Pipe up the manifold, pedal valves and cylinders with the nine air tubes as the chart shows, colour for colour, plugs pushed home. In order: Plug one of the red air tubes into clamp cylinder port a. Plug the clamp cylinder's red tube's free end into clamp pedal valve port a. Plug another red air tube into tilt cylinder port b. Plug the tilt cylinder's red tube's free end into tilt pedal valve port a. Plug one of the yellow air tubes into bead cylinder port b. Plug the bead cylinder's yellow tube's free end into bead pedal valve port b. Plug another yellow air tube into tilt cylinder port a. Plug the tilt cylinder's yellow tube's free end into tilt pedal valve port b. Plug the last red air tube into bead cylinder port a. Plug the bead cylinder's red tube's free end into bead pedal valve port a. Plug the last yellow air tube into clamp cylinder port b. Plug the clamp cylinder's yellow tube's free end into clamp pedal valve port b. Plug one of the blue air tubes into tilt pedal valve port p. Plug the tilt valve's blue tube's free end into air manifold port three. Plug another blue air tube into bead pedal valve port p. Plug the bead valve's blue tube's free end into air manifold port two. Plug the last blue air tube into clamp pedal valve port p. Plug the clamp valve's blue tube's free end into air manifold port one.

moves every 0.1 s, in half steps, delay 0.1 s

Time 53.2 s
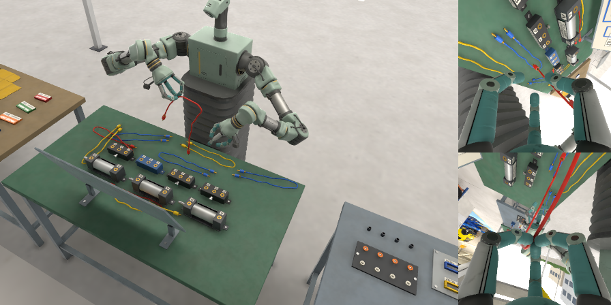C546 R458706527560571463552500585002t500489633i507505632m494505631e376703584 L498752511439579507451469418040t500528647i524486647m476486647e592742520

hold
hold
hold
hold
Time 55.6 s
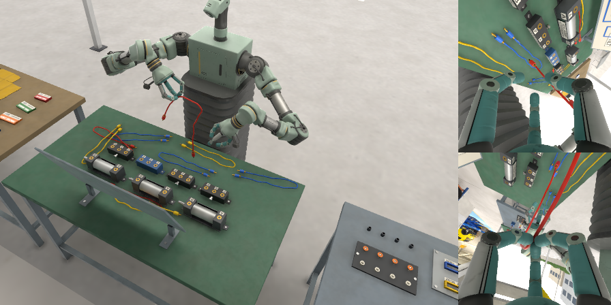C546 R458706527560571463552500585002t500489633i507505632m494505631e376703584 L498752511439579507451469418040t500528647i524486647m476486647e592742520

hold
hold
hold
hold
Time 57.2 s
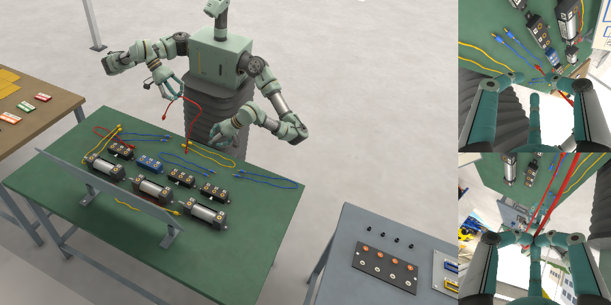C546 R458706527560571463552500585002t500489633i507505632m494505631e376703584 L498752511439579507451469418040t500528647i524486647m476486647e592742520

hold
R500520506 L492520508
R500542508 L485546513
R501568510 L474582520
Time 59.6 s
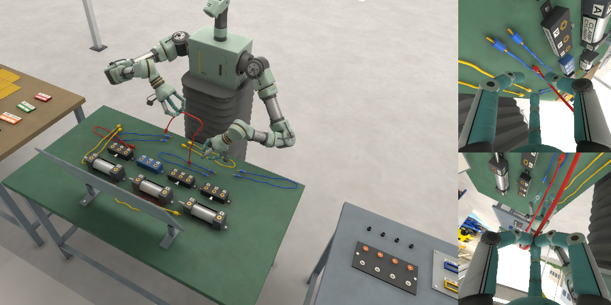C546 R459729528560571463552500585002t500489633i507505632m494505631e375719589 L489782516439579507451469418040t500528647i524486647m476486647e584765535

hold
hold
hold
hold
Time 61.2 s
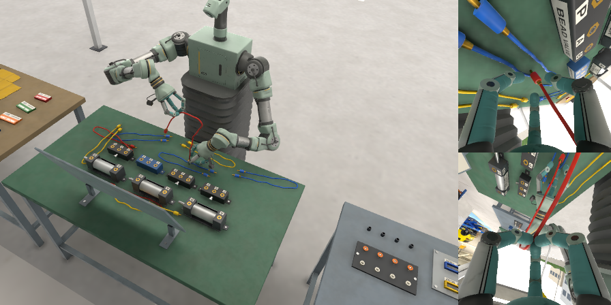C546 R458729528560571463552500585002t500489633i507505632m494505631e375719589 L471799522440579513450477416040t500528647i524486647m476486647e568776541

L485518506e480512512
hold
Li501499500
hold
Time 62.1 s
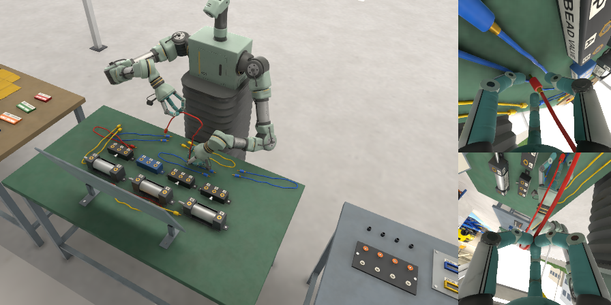C546 R458729528560571463552500585002t500489633i507505632m494505631e375719589 L469802523440579513451476416037t500527647i522487646m476486647e564779544

L497500503t500495500i496503500m505502500
Lt500495500i496503500m505502500
Lt500495500i495503500m505502500
Lt500495500i495503500m505503500
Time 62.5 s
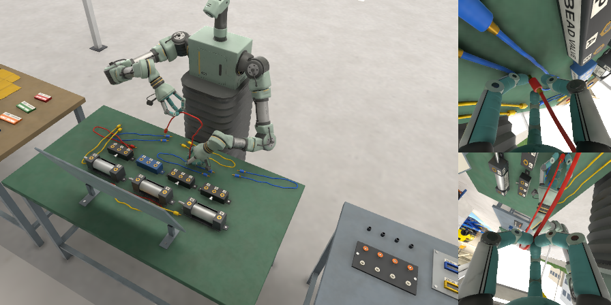C546 R458729528560571463552500585002t500489633i507505632m494505631e375719589 L468802523440579513451476416025t500520647i518490647m482490647e563779544

Lt500495500i495503500m505503500
Lt500495500i495503500m505503500
Lt500499499i499501499m501501499
Lt500489494i486508491m514508491
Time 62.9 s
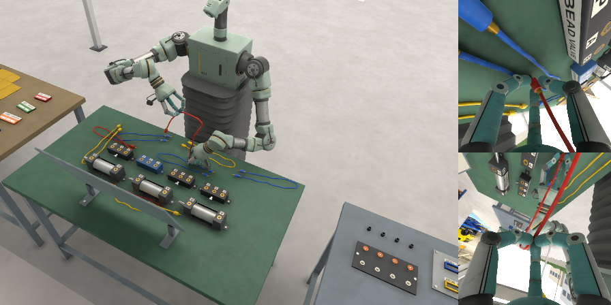C546 R458729528560571463552500585002t500489633i507505632m494505631e375719589 L468802523440579513451476416015t500515647i513493647m486492648e563779544

Lt500479488i474515481m526515481
Lt500472482i468518473m533520472
Li470517475
Lt500474483m531520474
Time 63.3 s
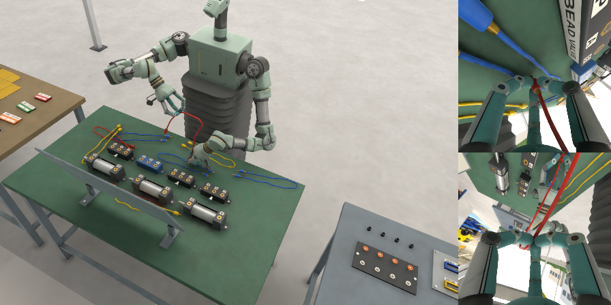C546 R458729528560571463552500585002t500489633i507505632m494505631e375719589 L468802523440579513451476416010t500513646i510495645m488492646e563779544

hold
hold
R481508505492506492500 L504472501496502493500
R457518508485516483500 L508444498491504484500
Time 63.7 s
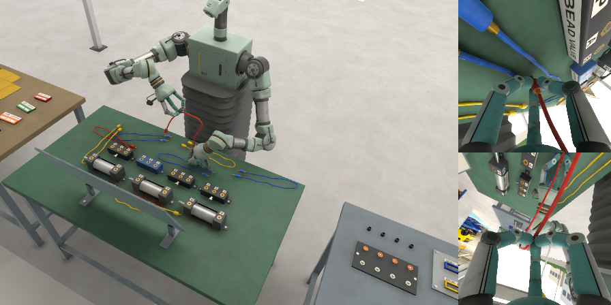C546 R458729528560571463552500585002t500489633i507505632m494505631e375719589 L468802523440579513451476416009t500513646i510495645m489492646e563779544

R431532513476524473500 L509408487487508475500
R416540517471530469500 L506384476483512467500m530521473e456400363
R408544519470532465500 L495378445482512464500e437378354
R408544519470532465500 L483388416482512466500e423372366
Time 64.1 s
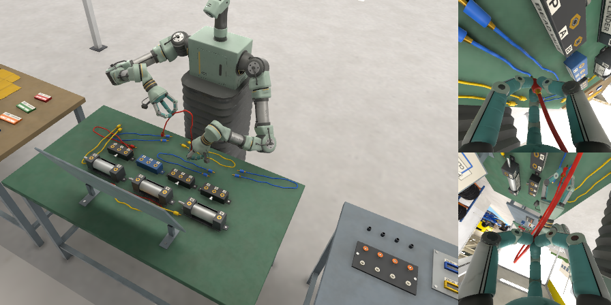C546 R448734529564557448563502578002t500489633i507505632m494505631e370730604 L469789521452587510444478420009t500513646i510495645m489492646e561771531

R421538516473528468500 L466416385487508475500e416392401
R439530513479522475500i496496497 L451444366491506484500e412422437
R462516506485514483500 L442470356e407448465
R480508503 L437484354e401460480
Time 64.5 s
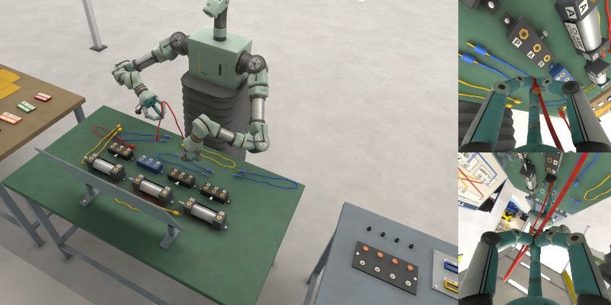C546 R436739531563537432573500568002t500489633i506505632m494505631e369742627 L464777503465593505438480424009t500513646i510495645m489492646e549753513

Rm503497498 L436494352i471516476m530522474e394462486
L437498354e387454490
L440500365
L445502384
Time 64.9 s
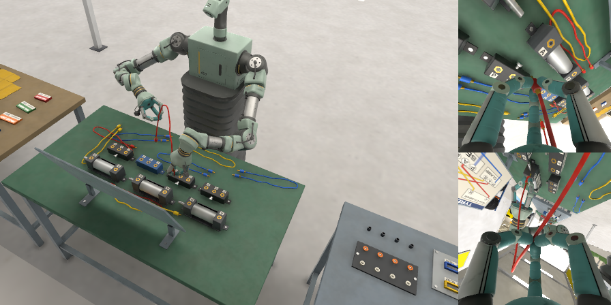C546 R434740531562534430575500566002t500488633i506505632m494505631e370744632 L454776479466594506437481425009t500513646i510495645m488492646e533746510

L454516424
L465528462
L480526489
L491516498m529523473
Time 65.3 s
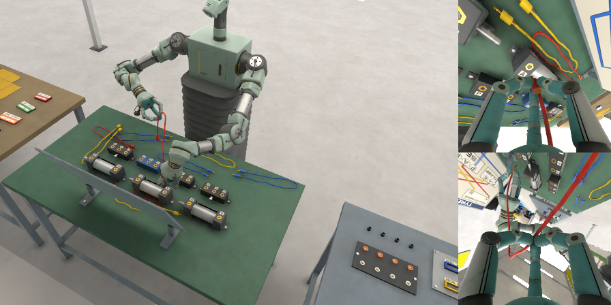C546 R434740531562534430575500566002t500488633i506505632m494505631e370744632 L446779467466594506437481425009t500513646i510495645m488492646e519738509

hold
hold
hold
hold
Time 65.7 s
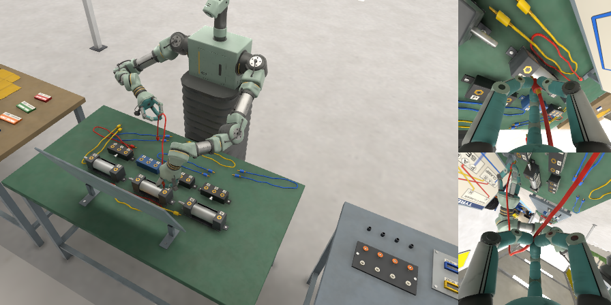C546 R434740531562534430575500566002t500488633i506505632m494505631e370744632 L445780466465594505437481425009t500513646i510495645m488493646e517739510

hold
hold
hold
R506496500 L505496503
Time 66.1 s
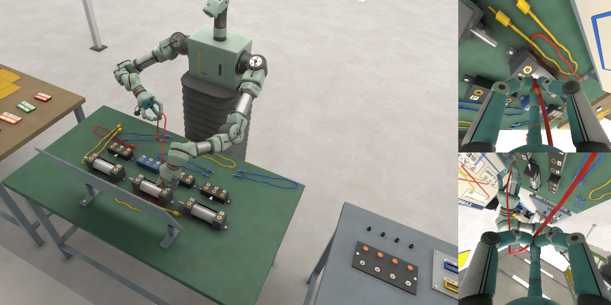C546 R434740531562534430575500566002t500488633i506505632m494505631e370744632 L445780466465594505437480425009t500513646i509495645m488493646e517739510

R508496500 L507496502t499474482i472515477m529523473
hold
hold
hold
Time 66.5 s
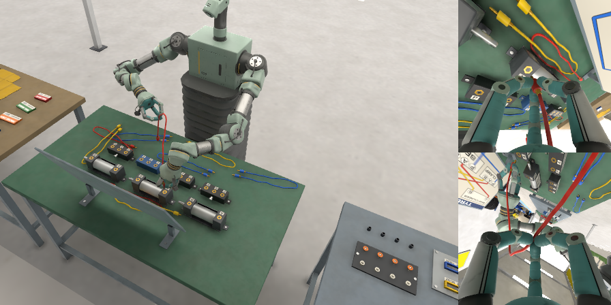C546 R434740531562534430575500566002t500488633i506505632m494505631e370744632 L445780466465594505437480425009t500513645i509494645m488493646e518739510

hold
hold
hold
hold
hold
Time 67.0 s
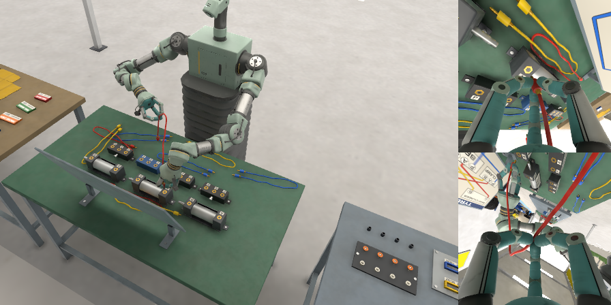C546 R434740531562534430575500566002t500488633i506505632m494505631e370744632 L445780466465594505437480425009t500513645i509494645m488493646e518739510

hold
hold
Lt499474483i472515478m529524473
hold
hold
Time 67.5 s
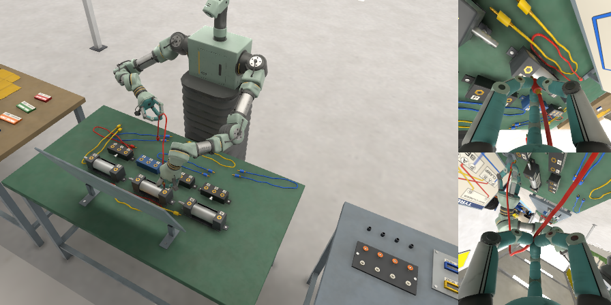C546 R434740531562534430575500566002t500488633i506505632m494505631e370744632 L445780466465594505437480425009t500513645i509494645m488493646e518739510

hold
hold
L504512499504500501500
L505526496506500500500t499474483i473515479
L505530496506500500500
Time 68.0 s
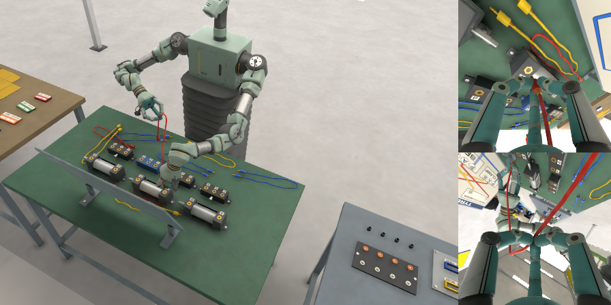C546 R434740531562534430575500566002t500488633i506505632m494505631e370744632 L445781466465594505437481425009t500513645i509494645m488493646e518739510

R504498501 L506526498504500501500
L504518501
L505514503
L505512503
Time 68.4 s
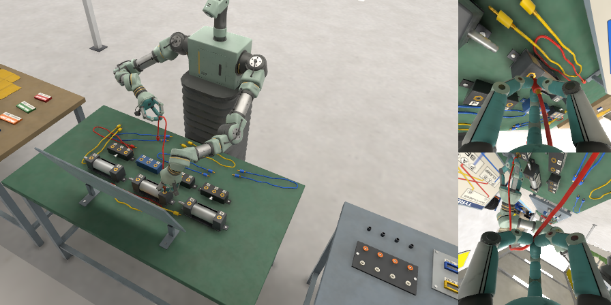C546 R434740531562534430575500566002t500488633i506505632m494505631e370745632 L446786466465593508437483424009t500513645i509494645m488493646e516739510

L505510503
hold
hold
L503504503t499474483i474515480
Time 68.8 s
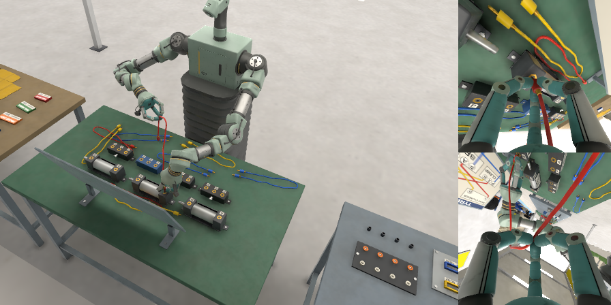C546 R435740531562534430575500566002t500488633i506505632m494505631e370745632 L446787466465593508437483424009t500513645i509494645m488493646e516740511

hold
hold
hold
hold
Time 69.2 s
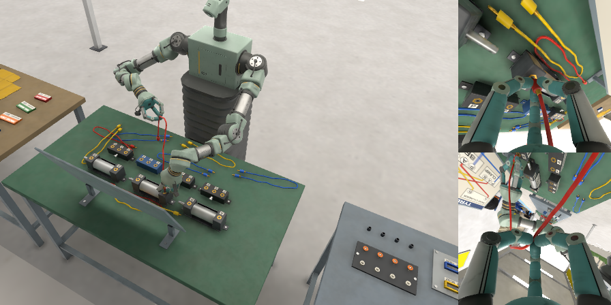C546 R435740531562534430575500566002t500488633i506505632m494505631e370745631 L446787466465593508437483424009t500513645i509494645m488493646e516740511

L505510503
L505518503
L507522502t499474483i475515481
L507522502t499474483
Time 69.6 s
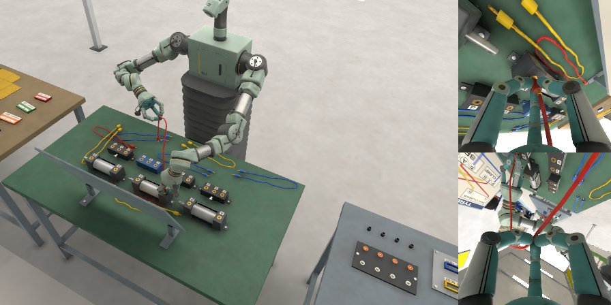C546 R435740531562534430575500566002t500488633i506505632m494505631e370745631 L446788466465593508437483424009t500513645i509494645m487493646e516740511

L507526502t499474482
L509530502t499474482
L509532502t499473483i476515482
L507530502t499473483i477515482
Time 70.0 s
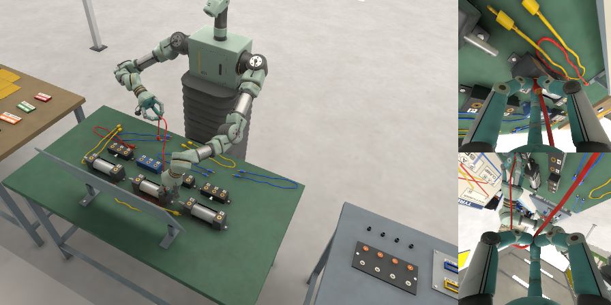C546 R435740531562534430575500566002t500488633i506505632m494505631e370745631 L446790466464593508437482424009t500514645i508494644m486495646e516741511

Lt500474484i473517476m534517474
hold
R501498498 L507528502
hold
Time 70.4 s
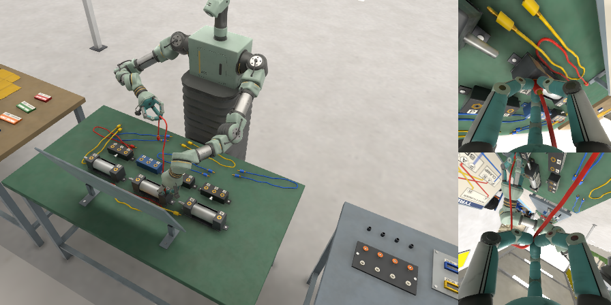C546 R435740531562534430575500566002t500488633i506505632m494505631e370745631 L446790465464593507437482424009t500513645i507494644m486495646e516741511

hold
hold
L507524504
L508522506
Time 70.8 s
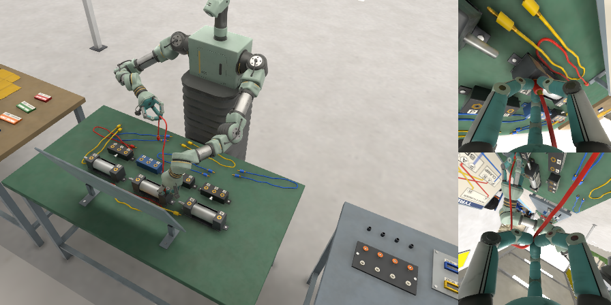C546 R435740531562534430575500566002t500488633i506505632m494505631e370745631 L446790465464593508437482425009t500513645i507494644m486495646e516740511

hold
hold
L508524506
L508528506
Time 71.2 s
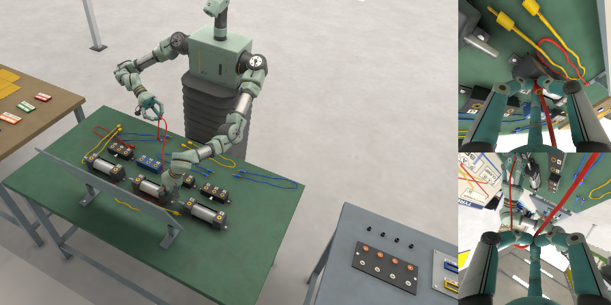C546 R435740531562534430575500566002t500488633i506505632m494505631e370745631 L446790465464593508437482424009t500514645i507495644m486495646e516741511

hold
hold
hold
hold
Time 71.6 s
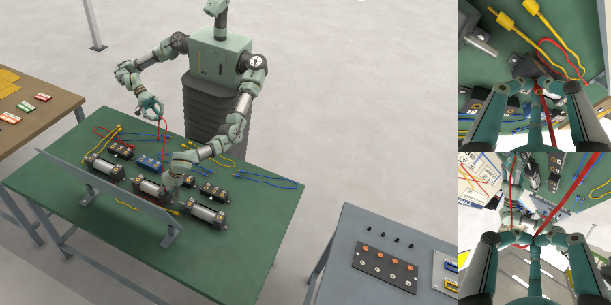C546 R435739531562534430575500566002t500488633i506505632m494505631e370745631 L446790466464593507437482424009t500514645i507495644m486495646e516741511

L508514506t500480489i479513484m527513482
L508500506t500493496i492505495m510505495
L510498506t500501500i500499500m499500500
L509494504t500502500i502498500m499499500
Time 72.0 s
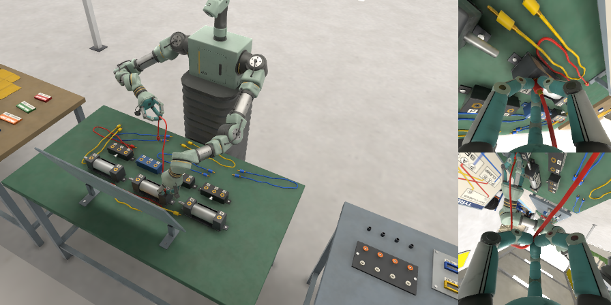C546 R434740531562534430575500566002t500488633i506505632m494505631e370745631 L446790466465593508437482424010t500515646i507495644m485495646e516741511

L517472502t500502500i503497500m498498500
L529446500t500503500i505497501m498498500
L556416493502500506500t500511500i514493502m492493500
L584402487503498512500t500511500m492493500
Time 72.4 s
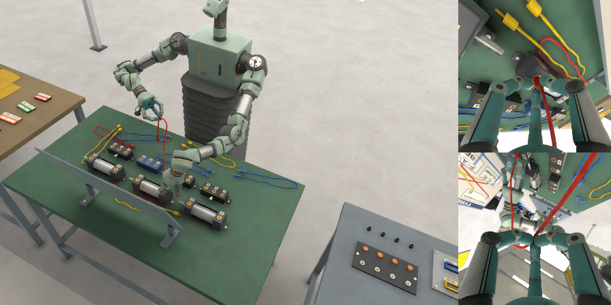C546 R434740531562534430575500566002t500488633i506505632m494505631e370745631 L449786466465593508437483424018t500519646i511492644m482492646e519741511

L616404491507494517500t500507500i511495502m495495500
L636414504511486518500
L636428543516470512500
R506498500 L625442586521454502500i502499500
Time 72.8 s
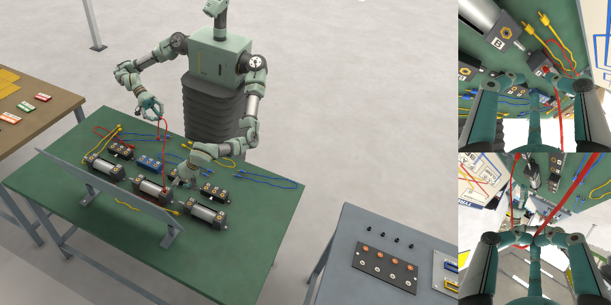C546 R435740531562534430575500566002t500488633i506505632m494505631e370744631 L465772464457590509443480421039t500528646i523487646m476486647e535741507

R523506492500494500500 L608452622528440494500i501499500
R540514481501488502500 L595460642533432491500
R560522469501482502500 L584470647535428490500e633482517
R572528461501480502500 L575482643537424492500e616480522
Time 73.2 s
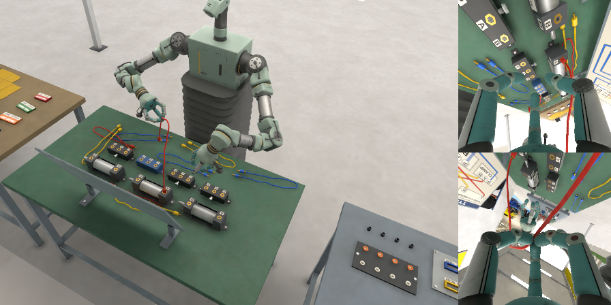C546 R438741529565535432572500569002t500488633i506505632m494505631e371746629 L482764482456589506471492405040t500528646i524486646m476486647e561742508

R582530459500478500500 L560494627540422495500e594486524
R586532458500476500500 L543504611541422499500
R586532458500476500500 L523518591542422503500
R582532459500478500500 L506528575545422504500
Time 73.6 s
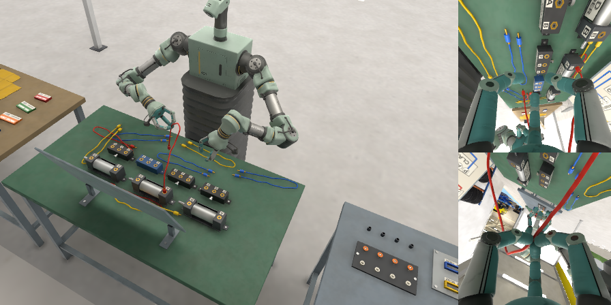C546 R449746523572535439565500576002t500488633i506505632m494505631e376750617 L491763499456589505507509401040t500528646i524486646m476486647e578740512

R571532464500480500500 L495536564545424506500
R558532471500484500500 L488540555546426508500e517538533
R542530480500488500500 L488542553546426508500e514544536
R528530488498492501500 L485542552546426508500
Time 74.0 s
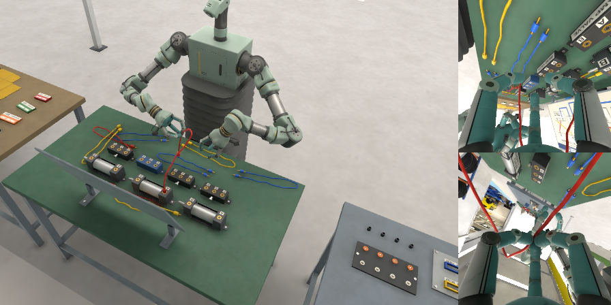C546 R462752516579535449555500584002t500488633i506505632m494505631e383754606 L491769510450586506550535420040t500528646i524486646m476486647e584743516

R517530495 L485542552548426508500
R508530500 L485542552548428508500
R504530501 L486540547548434508500
R502532501 L487534543543442507500
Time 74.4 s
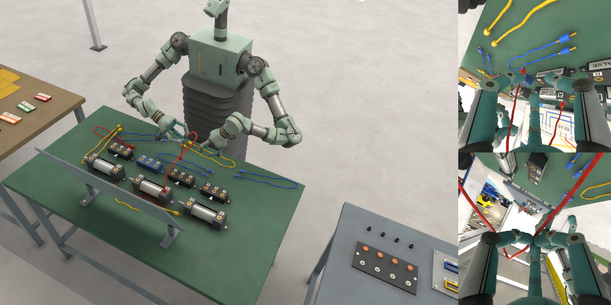C546 R465757515580534451552500585002t500488633i506505632m494505631e386756604 L488776518443582506573553457040t500528646i524486646m476486647e587750522

R501532502 L491528534535454505500e503538534
R501530502 L493520527526464503500
R499522502 L495512518518478503500
L497504511509488502500
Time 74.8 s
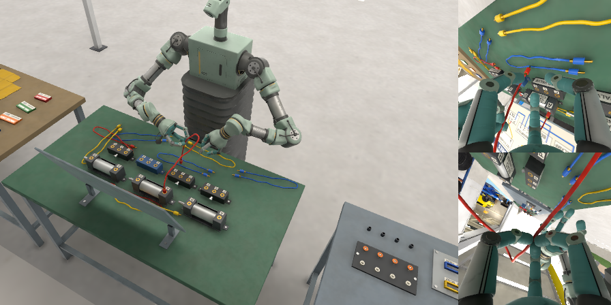C546 R465762515580534451552500585002t500488633i506505632m494505631e387758605 L486780523439579507578561487040t500528646i524486646m476486647e588755528

L500500506
hold
hold
hold
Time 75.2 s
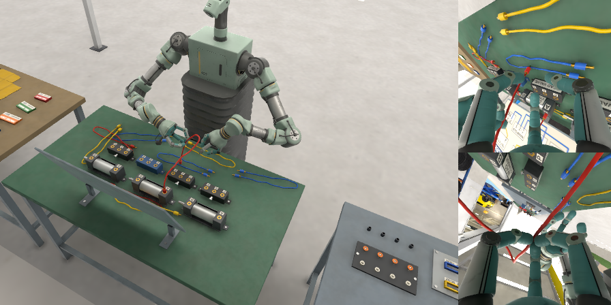C546 R465763515580534451552500585002t500488633i506505632m494505631e388759605 L486781524439579507578562492040t500528646i524486646m476486647e588757529

hold
hold
R497496503 L498498501
L496498501
